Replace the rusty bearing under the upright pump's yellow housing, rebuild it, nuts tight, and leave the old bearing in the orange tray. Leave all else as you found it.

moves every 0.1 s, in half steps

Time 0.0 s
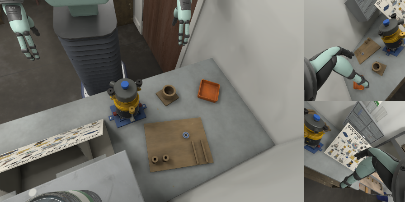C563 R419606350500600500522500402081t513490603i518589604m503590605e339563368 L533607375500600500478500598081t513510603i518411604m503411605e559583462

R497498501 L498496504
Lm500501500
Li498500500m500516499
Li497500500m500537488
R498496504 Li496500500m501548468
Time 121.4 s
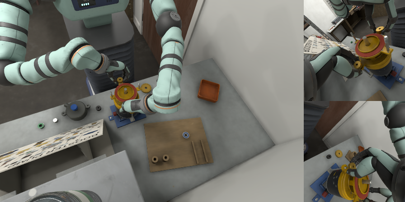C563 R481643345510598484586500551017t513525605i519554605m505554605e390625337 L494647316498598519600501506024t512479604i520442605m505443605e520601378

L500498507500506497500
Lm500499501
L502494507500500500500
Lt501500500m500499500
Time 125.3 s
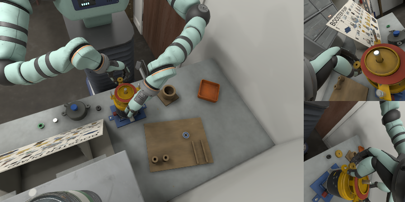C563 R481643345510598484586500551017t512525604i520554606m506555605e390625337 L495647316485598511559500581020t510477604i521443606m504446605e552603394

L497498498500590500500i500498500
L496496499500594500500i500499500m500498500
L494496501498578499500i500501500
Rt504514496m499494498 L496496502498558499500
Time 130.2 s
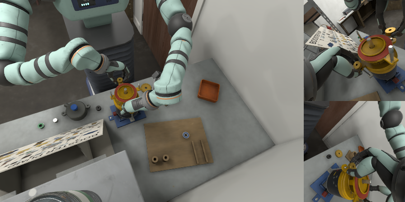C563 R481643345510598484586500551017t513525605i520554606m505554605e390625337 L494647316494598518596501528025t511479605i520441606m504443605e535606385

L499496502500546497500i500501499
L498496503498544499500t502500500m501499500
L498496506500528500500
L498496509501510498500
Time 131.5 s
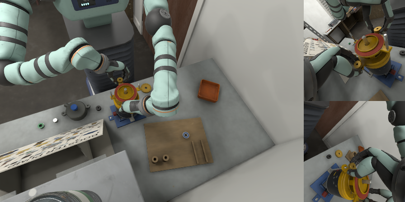C563 R481643345510598484586500551017t511525604i520554606m505554605e390625337 L494647315499598519600500503020t513477605i520444605m506444606e514598377

Lt500501500i499500500m500506500
Lt500497499i499502499m500502499
Lt501490497i499506498m500504498
Lt501485496i499508498m500504498
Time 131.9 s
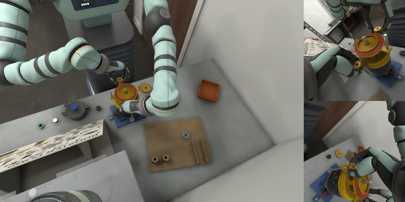C563 R481643345510598484586500551017t512525604i520554606m505554605e390625337 L494647315499598519600500503017t512476604i520444605m506447605e514598377

Lt501487496
hold
L498496509t502489497m499504498
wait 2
L500496507498494499500
L501496506498478499500
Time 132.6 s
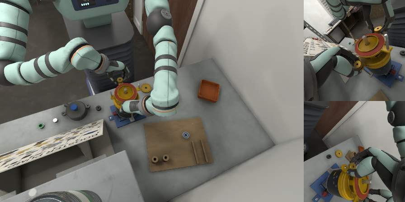C563 R480643345510598484586500551017t512525604i520554606m505554605e390625337 L494647315500598519600500504016t512475604i520445605m505448604e517600378

L501496508499464502500
L501494508500460503500
L500494507502460501500t503486496i499508498
L500494507500446500500t504485495i499509497m500505498
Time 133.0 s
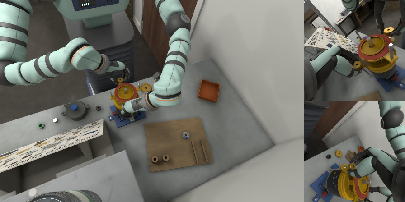C563 R481643345510598484586500551017t512525604i520554606m505554605e390625337 L494647316494598518594500533016t511475604i520445605m505448604e535606384

L501494506500424500500t504483494i499510497e579508545
L501494506499410502500
L500492507499406502500
L498492506499430502500
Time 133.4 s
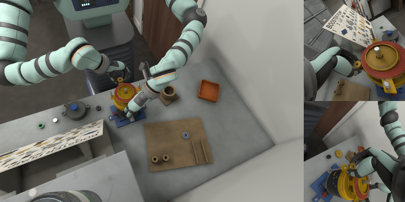C563 R481643345510598484586500551017t512525604i520554606m505554605e390625337 L495647316485598511556499583015t511474604i521445605m505448604e551605394

L496492502499470502500
hold
Lt503487496i498510497m500504499
Lt503490498i498508498m500502500
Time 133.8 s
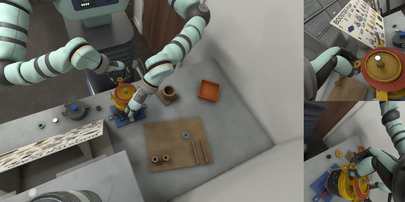C563 R481643345510598484586500551017t512525604i520554606m505554605e390625337 L494646316483598509544500590015t512474604i521444605m505449604e552604395

Lt503490497
hold
R483496502500504500500 L504486505
R458492503500508500500 L511472506500502500500t501490497
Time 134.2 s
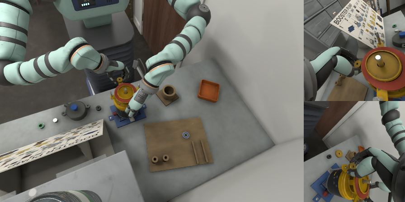C563 R479643345510598484587500550017t512525604i520554606m505554605e388625337 L495645316483598509545500590015t513474604i521444606m505448605e553603395

R440492502500510500500t503514496 L530478503500504500500t501491498
R432494503502510501500 L556500503500506500500
R440506502502510501500 L577524499500508500500i498508498m501501499
R455524503499510502500e452520526 L589540490500510500500
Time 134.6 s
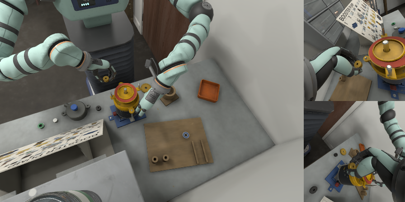C563 R466643346509598483590499543017t513525605i520554606m505554605e374624339 L506646316483598509549500587016t513475604i520444606m505449605e556604399

R465546503499512502500 L585550495500510500500
R472564501500514500500 L572556508498510499500t501488496i499509497m500502499
R476578502500514500500 L553564523498510499500t501487496m500503499
R482588504499516502500 L534570541500510500500
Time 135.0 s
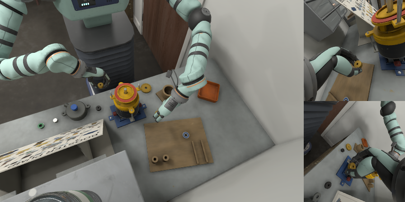C563 R459657345507598483594499534017t513525605i520554606m505554605e365633348 L522659317484598510555500583016t513474604i520444605m506448604e558613403

R488594503499516502500e487562556 L518576555501508498500t501490497i498508498m500502500
R493596502500516500500e494562561 L506578560500508497500t501492498i498507498m500501500
R498588503500516500500e498552554 L498578552500510500500
R498572503499512502500e501540544 L496574535500510500500
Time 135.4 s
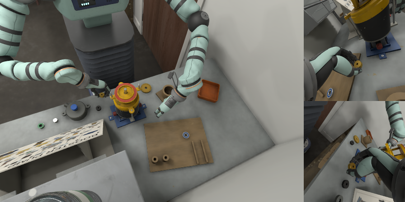C563 R457678346504598482598500522017t513525605i520554606m505554605e363646361 L525677329485598511561500579016t513475604i520444605m506448605e560622412

R499554502499508502500e504528531 L495562519500506500500
R499534502 L497540508
R499518502 L499520502
hold
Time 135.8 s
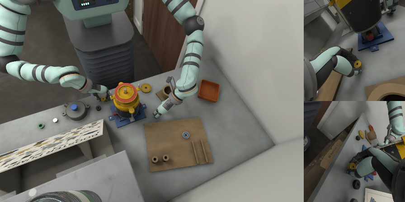C563 R457687346503598482598500518017t513524605i520554605m505554605e363650366 L524687331485598512563500577016t513475604i520444605m506448604e558628412

R499504502500500500500 L500500503
Lt500489497i499508498m500502500
Ri500493498
R499502502t501507498i500497499m500498499 Lt500494499i500504499m500501500
